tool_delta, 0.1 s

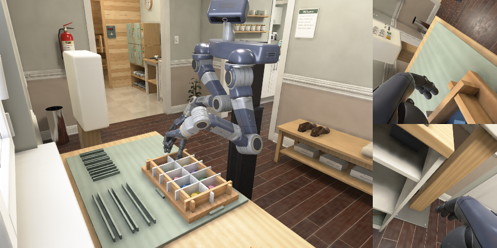R -38 662 1454, 0 100 0, -94 0 -33, 96, tips 15 -12 123, 21 106 124, 4 106 125, -13 107 122, -28 104 102. L -58 518 934, -32 93 -17, 53 2 -85, 70, tips 14 -4 124, 24 -89 126, 7 -90 125, -10 -40 66, -21 -39 59. Base. Camera 1448, 0 37 93, 100 -1 0

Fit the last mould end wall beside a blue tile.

R500500500 L499501497500500500499t500500500i500500500m500500501r500500500l500500500 B500500500
